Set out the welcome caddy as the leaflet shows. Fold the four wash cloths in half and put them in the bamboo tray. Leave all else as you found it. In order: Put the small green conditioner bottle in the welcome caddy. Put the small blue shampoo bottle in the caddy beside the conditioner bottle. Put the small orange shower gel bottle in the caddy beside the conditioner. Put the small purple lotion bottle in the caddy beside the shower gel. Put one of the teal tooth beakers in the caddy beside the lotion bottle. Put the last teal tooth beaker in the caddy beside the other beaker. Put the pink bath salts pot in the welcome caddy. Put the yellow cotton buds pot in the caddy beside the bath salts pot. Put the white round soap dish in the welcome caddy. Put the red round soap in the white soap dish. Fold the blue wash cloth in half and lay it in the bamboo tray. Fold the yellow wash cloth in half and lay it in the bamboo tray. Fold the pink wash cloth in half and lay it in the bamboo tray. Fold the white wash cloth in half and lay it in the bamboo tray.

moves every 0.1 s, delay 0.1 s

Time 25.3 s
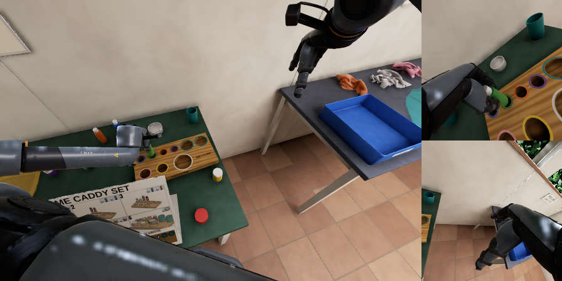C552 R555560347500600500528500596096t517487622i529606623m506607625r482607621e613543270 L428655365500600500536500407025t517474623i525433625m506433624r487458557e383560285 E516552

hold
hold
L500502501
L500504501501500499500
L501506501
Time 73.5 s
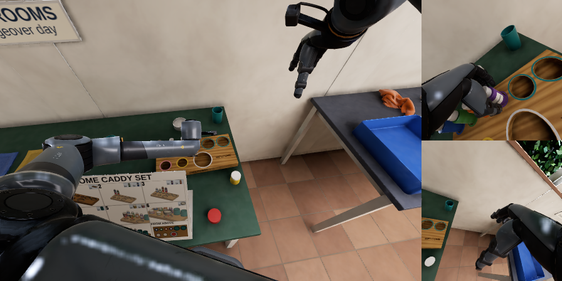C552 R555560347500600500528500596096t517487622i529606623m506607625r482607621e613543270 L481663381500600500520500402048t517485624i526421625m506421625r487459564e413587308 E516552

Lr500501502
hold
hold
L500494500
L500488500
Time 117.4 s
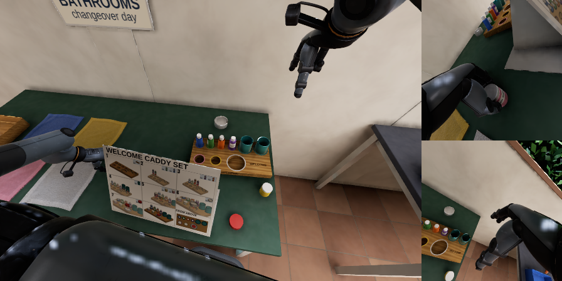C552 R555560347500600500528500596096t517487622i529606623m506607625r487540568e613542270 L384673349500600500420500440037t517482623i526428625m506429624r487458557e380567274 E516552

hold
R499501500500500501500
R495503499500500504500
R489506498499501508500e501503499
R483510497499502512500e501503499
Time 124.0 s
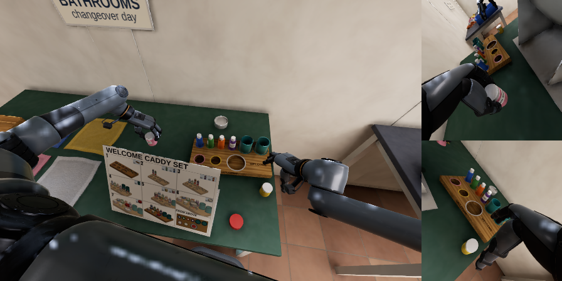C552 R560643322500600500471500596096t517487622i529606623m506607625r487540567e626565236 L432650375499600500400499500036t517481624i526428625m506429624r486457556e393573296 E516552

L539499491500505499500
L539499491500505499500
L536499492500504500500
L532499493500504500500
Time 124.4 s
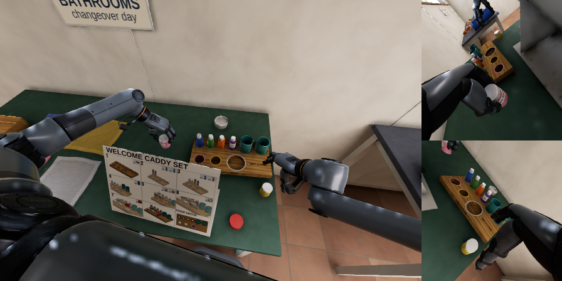C552 R560643322500600500471500596096t517487622i529606623m506607625r487540567e626565236 L449650371500600500400500507036t517481624i526428625m506429624r486457556e395575298 E516552

L528500494500503500500
L526500495500503499500e507503507
L523499495500503499500
L519499496500502500500
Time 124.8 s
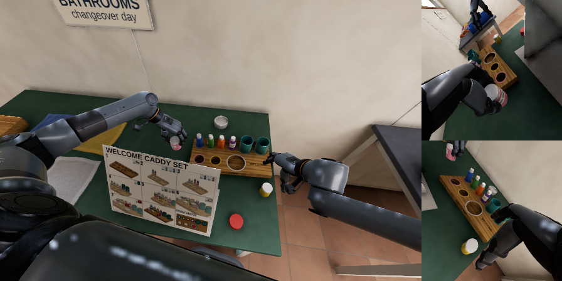C552 R560643322500600500471500596096t517487622i529606623m506607625r487540567e626565236 L463650368500600500401500513036t517481624i526428625m506429624r486457556e398577301 E516552

L515500496500502500500
L511500497
L506499498
hold
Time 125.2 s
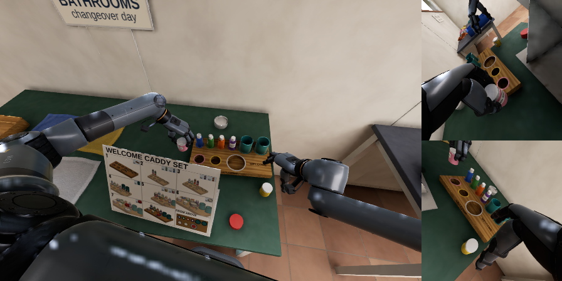C552 R560643322500600500471500596096t517487622i529606623m506607625r487540567e626565236 L468650367500600500401500515036t517481624i526428625m506429624r486457556e399578302 E516552

hold
hold
hold
L500500500
Le499488506
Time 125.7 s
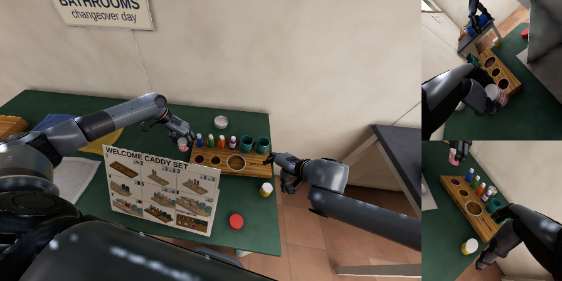C552 R560643322500600500471500596096t517487622i529606623m506607625r487540567e626565236 L469650367500600500401500515036t517481624i526428625m506429624r486457556e399578302 E516552

Le499477511
Le500472513
Le501475511
Le502477510
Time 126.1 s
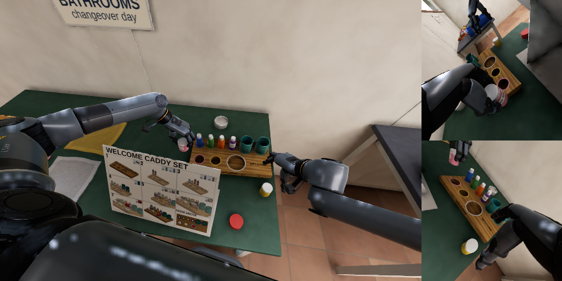C552 R560643322500600500471500596096t517487622i529606623m506607625r487540567e626565236 L469650367500600500401500515036t517481624i526428625m506429624r486457556e399571305 E516552

Le504477511
Le505478510
Le507480511
Le507480509
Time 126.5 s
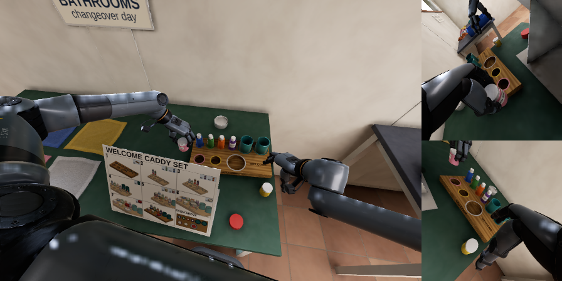C552 R560642322500600500471500596096t517487622i529606623m506607625r487540567e626564236 L469650367501600500401500515036t517481624i526428625m506429624r486457556e401558311 E516552

Le507481508
Le507486507
L500500499
hold
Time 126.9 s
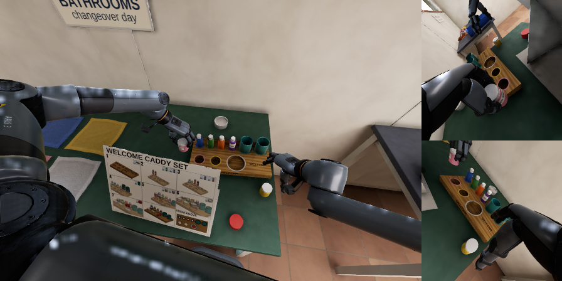C552 R560644322500600500471500596096t517487622i529606623m506607625r487540567e626565236 L469651367501600500401500515036t517481624i526428625m506429624r486457556e404554313 E516552

hold
hold
L504501498
L509503496
L515505493499500501500
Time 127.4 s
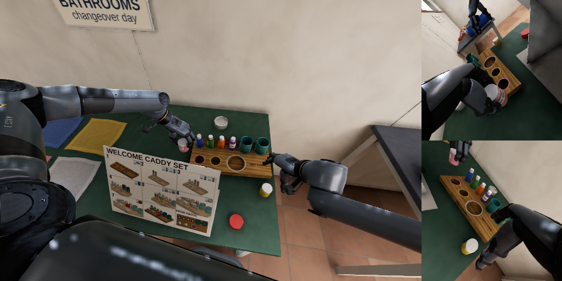C552 R560644322500600500471500596096t517487622i529606623m506607625r487540567e626565236 L470652367501600500401501515036t517481624i526428625m506429624r486457556e404555314 E516552

L520506492
L522507491
L521507491
L521508491
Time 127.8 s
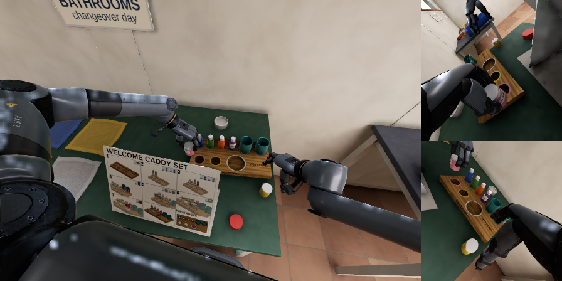C552 R560644322500600500471500596096t517487622i529606623m506607625r487540567e626565236 L478655363500600500401500515036t517481624i526428625m506429624r486457556e407556316 E516552

L519509492e509502506
L515512494e510504506
L509515496
L504515498
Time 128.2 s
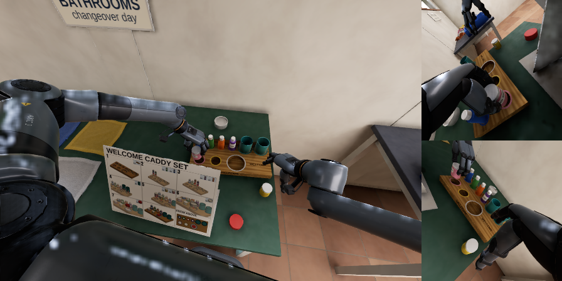C552 R560644322500600500471500596096t517487622i529606623m506607625r487540567e626565236 L485658361500600500401500515036t517481624i526428625m506429624r486457556e411558318 E516552

L501512499
L500506500
hold
L500499500
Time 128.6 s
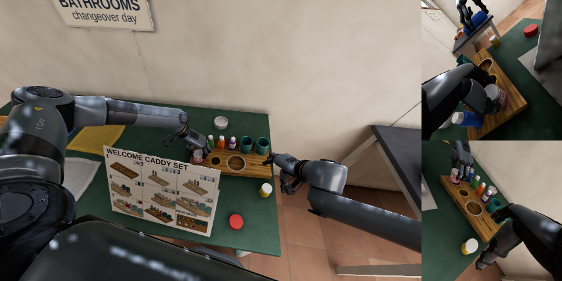C552 R560644322500600500471500596096t517487622i529606623m506607625r487540567e626565236 L486664360500600499401500515036t517481624i526428625m506429624r486457556e413561318 E516552

hold
hold
L501501500
L501502501
L501503502
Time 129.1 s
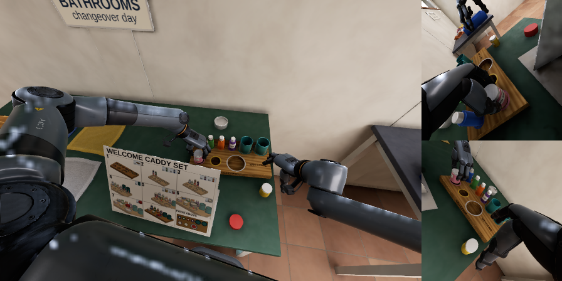C552 R560644322500600500471500596096t517487622i529606623m506607625r487540567e626565236 L486664360500600500401500515036t517481624i526428625m506429624r486457556e413562318 E516552

L501502502
L501501501
hold
hold
L500500500499500499500
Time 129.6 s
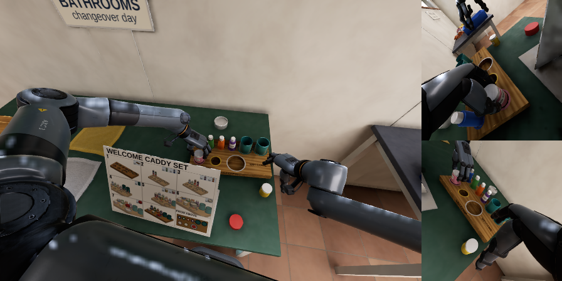C552 R560644322500600500471500596096t517487622i529606623m506607625r487540567e626565236 L487665361500600500401500515036t517481624i526428625m506429624r486457556e413563319 E516552

hold
L500501500
L500502500
L500504500
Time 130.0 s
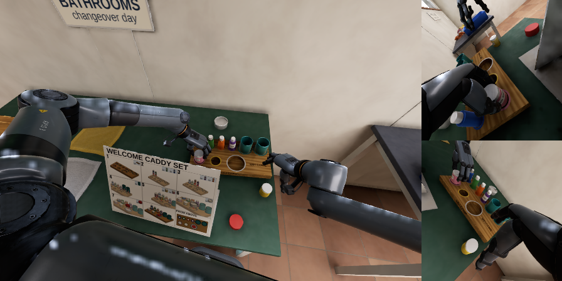C552 R560644322500600500471500596096t517487622i529606623m506607625r487540567e626565236 L487665361501600499401501515036t517481624i526428625m506429624r486457556e414564319 E516552

L500504500
L500505500
L500507500
L500507499
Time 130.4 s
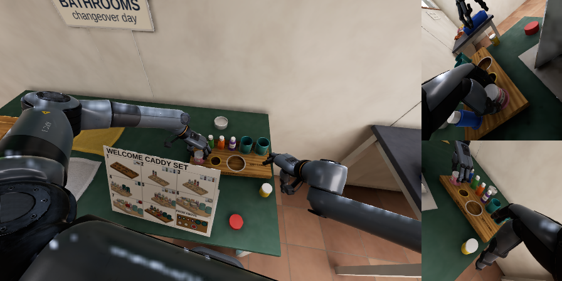C552 R560644322500600500471500596096t517487622i529606623m506607625r487540567e626565236 L487667361501600499401501515036t517481624i526428625m506429624r486457556e414565319 E516552

L500506500
L500505500
hold
hold
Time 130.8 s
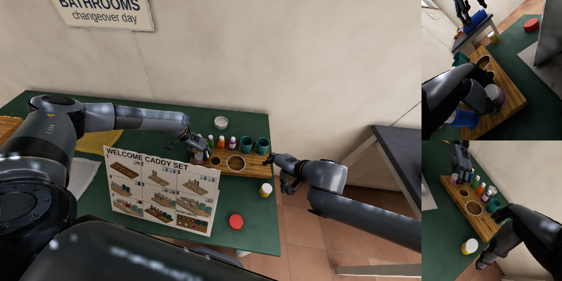C552 R560644322500600500471500596096t517487622i529606623m506607625r487540567e626565236 L487670361501600499401501515036t517481624i526428625m506429624r486457556e415567319 E516552

L500500500
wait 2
Lt501494499i500504499m500503499
Lt500501500i500501500m500501500
Li500499500m500499500
Lt500501500i500498500m500498500
Lt500501500i500497500m500497500
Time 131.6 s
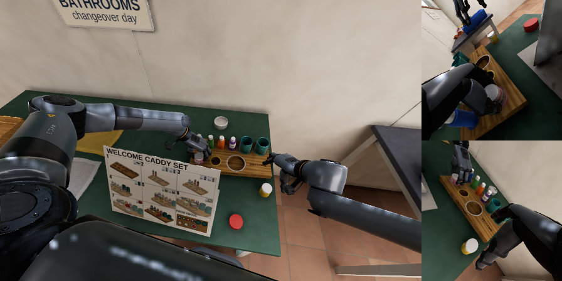C552 R560644322500600500471500596096t517487622i529606623m506607625r487540567e626565236 L487670361501600499401501515039t517483624i526427625m506428624r486457556e415567319 E516552

Lt500503500i500497500m500497500
Lt500507500i501492500m500491500r500502504
Lt500507500i501491500m500490500r500503506
Lr500502507
Lt500502500r500501506
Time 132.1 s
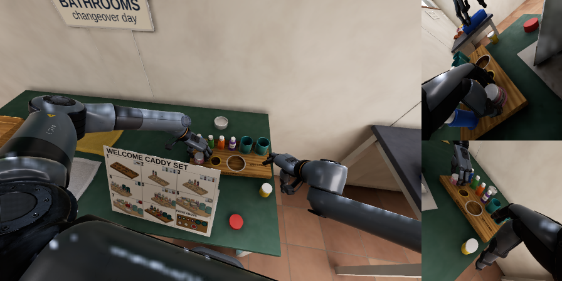C552 R560644322500600500471500596096t517487622i529606623m506607625r487540567e626565236 L487670361501600499401501515054t517489624i527419625m506419625r487459560e415567319 E516552

Lr500500504
Lr500500503
hold
hold
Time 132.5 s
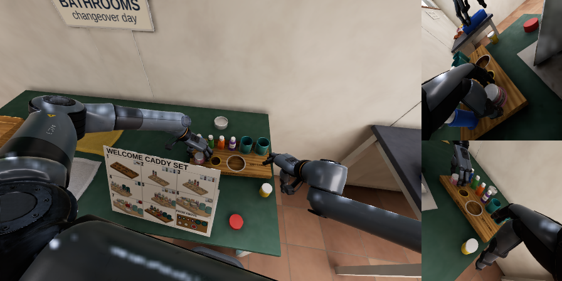C552 R560644322500600500471500596096t517487622i529606623m506607625r487540567e626565236 L487670361501600499401501515059t517491624i527416625m506416624r487460566e415567319 E516552

L500495500
L500490500
L500484500e496486501
L500479499
L500474500
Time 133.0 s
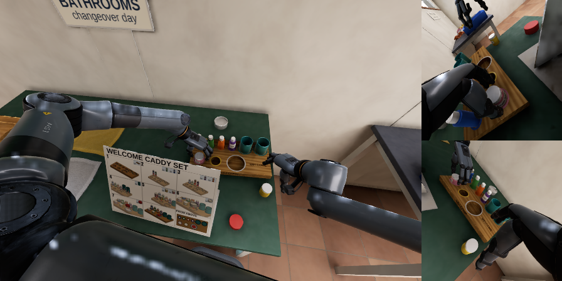C552 R560644322500600500471500596096t517487622i529606623m506607625r487540567e626565236 L487667361501600499401501515059t517491624i527416625m506416624r487460567e414564319 E516552

L499471500
L496468503
L491469505499499500500
L484471509499498500500e489482494
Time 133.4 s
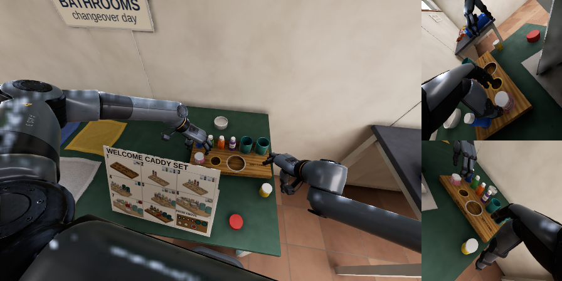C552 R560644322500600500471500596096t517487622i529606623m506607625r487540567e626565236 L485653362501600499401501515059t517491624i527416625m506416624r487460567e409555317 E516552

L479474512500497500500m500499500
L476476514500497500500
L474477514500497500500i500499500
L473478515500497501500
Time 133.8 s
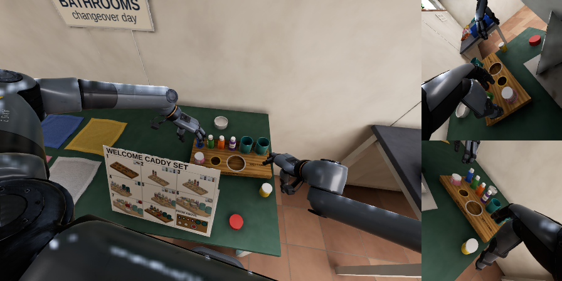C552 R560644322500600500471500596096t517487622i529606623m506607625r487540567e626565236 L476641367501600499401501511059t517491624i527416625m506415624r487460567e403549313 E516552

L473477515500497501500t500501500
L474477515500497500500
L474478515500497500500m500499500e494491494
L474478515500497500500e496490496
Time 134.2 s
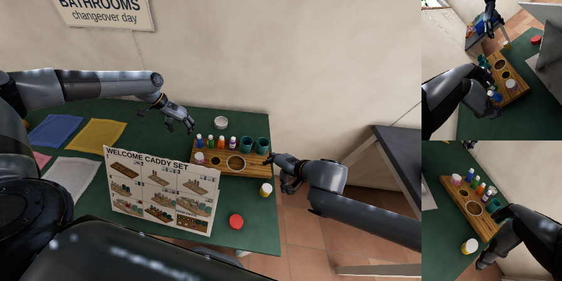C552 R560644322500600500471500596096t517487622i529606623m506607625r487540567e626565236 L465631373500600499400501506060t517492624i527415625m506415624r487460567e400545310 E516552

L474477515500497500500i500499500
L473477515500497500500
L473478515500497501500
L476480514500497501500
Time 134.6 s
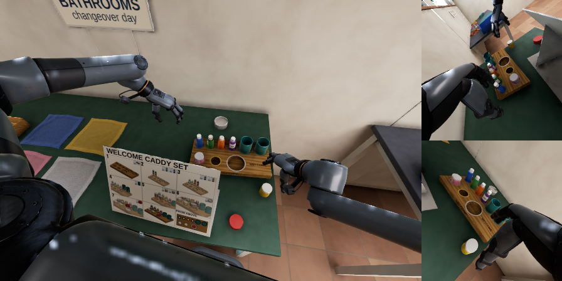C552 R560644322500600500471500596096t517487622i529606623m506607625r487540567e626565236 L455623379501600499400501502061t517492624i527414625m506415624r487460567e398542308 E516552

L478481513500498500500
L481484511500498500500
L484486509
L488489507500499500500
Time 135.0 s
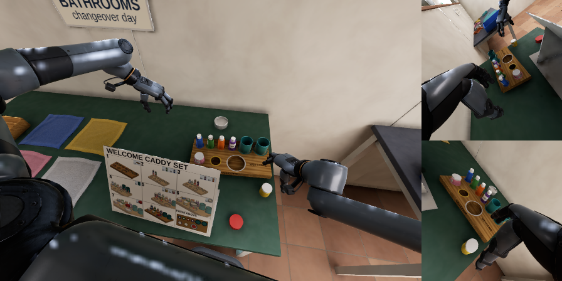C552 R560644322500600500471500596096t517487622i529606623m506607625r487540567e626565236 L445615384500600499400500498061t517492624i527414625m506414624r487460567e398541307 E516552

L491492505500499500500
hold
hold
L500500500
